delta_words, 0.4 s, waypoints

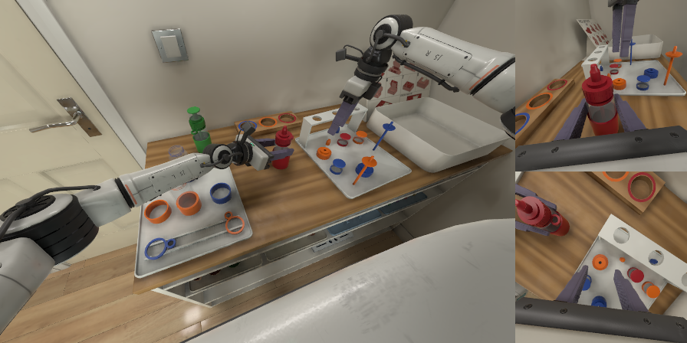R 272 340 505, -10 99 7, 68 1 74, 58. L 90 397 464, 74 36 56, 61 0 -80, 57. Base. Head -20 49. Camera 1342, 0 75 66, 100 0 0

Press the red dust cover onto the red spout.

R right 95 down 71 away 73 tipaway 3 cw 2 tipleft 3 L right 0 tipaway 0 close 9 B500500500
